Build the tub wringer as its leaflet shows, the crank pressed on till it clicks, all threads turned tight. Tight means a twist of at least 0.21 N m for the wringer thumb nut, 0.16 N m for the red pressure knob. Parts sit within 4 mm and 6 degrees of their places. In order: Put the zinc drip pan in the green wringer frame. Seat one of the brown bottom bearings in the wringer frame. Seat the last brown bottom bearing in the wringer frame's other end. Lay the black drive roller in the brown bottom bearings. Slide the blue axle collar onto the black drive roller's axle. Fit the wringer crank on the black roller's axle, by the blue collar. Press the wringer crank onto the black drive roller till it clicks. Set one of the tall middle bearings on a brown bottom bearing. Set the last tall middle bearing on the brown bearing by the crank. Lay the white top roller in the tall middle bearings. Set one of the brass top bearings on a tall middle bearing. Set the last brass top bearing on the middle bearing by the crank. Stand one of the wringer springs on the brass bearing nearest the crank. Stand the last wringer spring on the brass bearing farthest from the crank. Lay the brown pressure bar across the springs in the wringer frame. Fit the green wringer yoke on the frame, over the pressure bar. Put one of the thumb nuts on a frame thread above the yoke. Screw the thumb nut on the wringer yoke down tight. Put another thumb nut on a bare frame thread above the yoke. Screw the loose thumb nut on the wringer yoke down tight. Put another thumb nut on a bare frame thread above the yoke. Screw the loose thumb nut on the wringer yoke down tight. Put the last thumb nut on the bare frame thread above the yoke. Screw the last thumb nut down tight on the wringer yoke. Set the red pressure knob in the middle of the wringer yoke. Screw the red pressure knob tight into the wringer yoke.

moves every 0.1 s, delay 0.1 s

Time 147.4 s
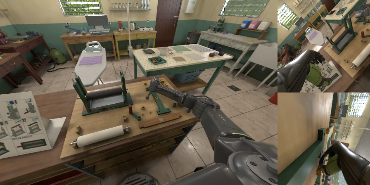C543 R541623408571556543447502585008t515530624i516564625m506544565r490541557l479541552e573585314 L394545282500600499503499400064t515493625i521414626m504413626r487413622l473411609e363546210 E483542

R476475473500487479500l500501499
R470474467500484474500t502516495m500501499r500501499
R469474465499483471500t503517495i502484495r500502499
R470475465499482470500
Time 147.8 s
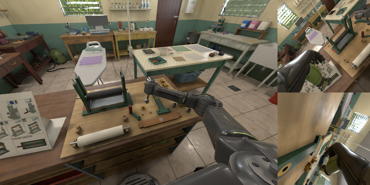C543 R530612397575534557435521573009t514530624i516563625m506545563r490542556l478542551e575582315 L394545282500600499503499400064t515493625i521414626m504413626r487413622l473411609e363546210 E483542

R470475465500482471500e495486507
R471476465500483471500
R470477464499483471500
R470479463499482471500
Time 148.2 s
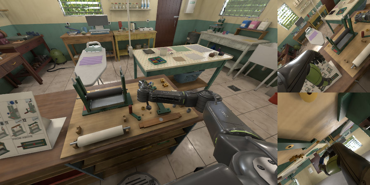C543 R517601383565503576433551555009t515530624i516563625m506545562r490543556l478542551e574577317 L394545282500600499503499400064t515493625i521414626m504413626r487413622l473411609e363546210 E483542

R469482463500482471500t502516495i501485495
R469486463500482471500
R468489461500482470500e477487509
R470491461500483471500t502515496i502486496e475485509
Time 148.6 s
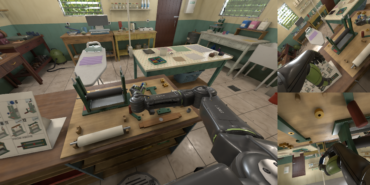C543 R502593368537481591449577537009t515530624i515563625m506545562r490543556l478542551e568572321 L394545282500600499503499400064t515493625i521414626m504413626r487413622l473411609e363546210 E483542

R469491462500483471500t502514496
R469491462499483471500
R471491463499483473500i502487496
R476493469500486478500t501513496
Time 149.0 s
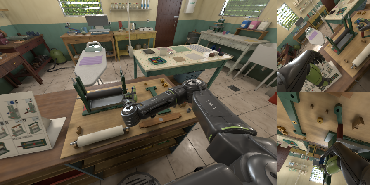C543 R487589352502473596478594526009t515530624i515564625m506545562r490543556l478542551e557566324 L394545282500600499503499400064t515493625i521414626m504413626r487413622l473411609e363546210 E483542

R483494478500490484500
R491496488500495491500i502488496
Rt501512497
Rt501513496
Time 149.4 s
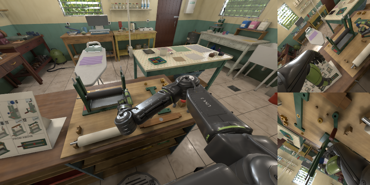C543 R479587344484475595495597524009t515530624i515564625m506545562r490543556l478542551e549561326 L394545282500600499503499400064t515493625i521414626m504413626r487413622l473411609e363546211 E483542

Rt501515496i502486496
Rt502516495i502485495
hold
B500502500
B500508500
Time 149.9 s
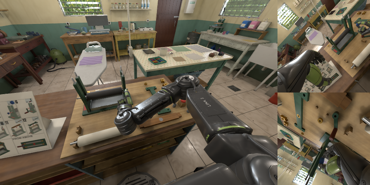C543 R479587344485475596494597525009t515530624i515563625m506545562r490543556l478542551e548561325 L394545282500600499503499400064t515493625i521414626m504413626r487413622l473411609e363546211 E483542

B500518500
B500527500
B499536500
B499543501
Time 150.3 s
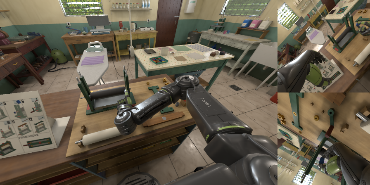C543 R479587344485475596494597524009t515530624i515563625m506545562r490543556l478542551e548561326 L393545282499600499503499400064t515493625i521414626m504413626r487413622l473411609e364546211 E483542

B499549501
B500552501
B500556500
B500557500
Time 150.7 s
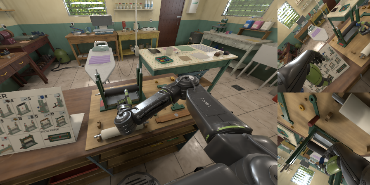C543 R479587344484475596494597525009t515530624i515563625m506545562r490543556l478542551e551562326 L394545282500600499503499400064t515493625i521414626m504413626r487413622l473411609e366546211 E483542

B499557500
B499554501
B499551501
B499545501
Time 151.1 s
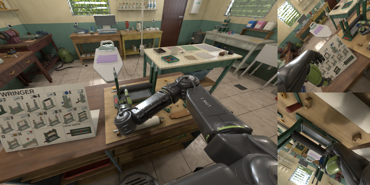C543 R480587344485475596495597525009t515530624i515563625m506545562r490543556l478542551e552562326 L394545282500600499503499400064t515493625i521414626m504413626r487413622l473411609e367546212 E483542

B500539500
B500532500
B500523500
B500514500
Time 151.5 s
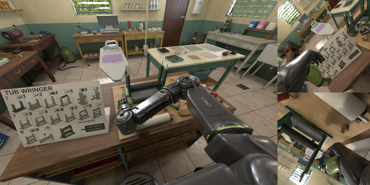C543 R480587344485475596495597524009t515530624i515563625m506545562r490543556l478542551e551562326 L394545283500600499503499400064t515493625i521414626m504413626r487413622l473411609e366545212 E483542

hold
hold
hold
hold
